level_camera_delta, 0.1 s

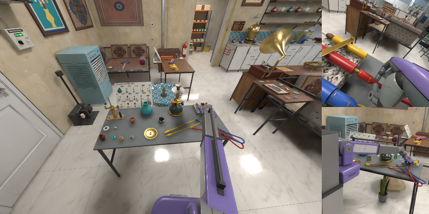R 511 822 795, -5 96 26, 99 1 14, 0, tips 18 38 104, 19 58 104, 7 33 70, -8 29 64, -17 31 57. Base. Camera 858, 0 65 76, 100 0 0

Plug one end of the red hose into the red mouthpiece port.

R497492504488504499500t503521485i505479482m500500501r500500499l501500501 B500500500
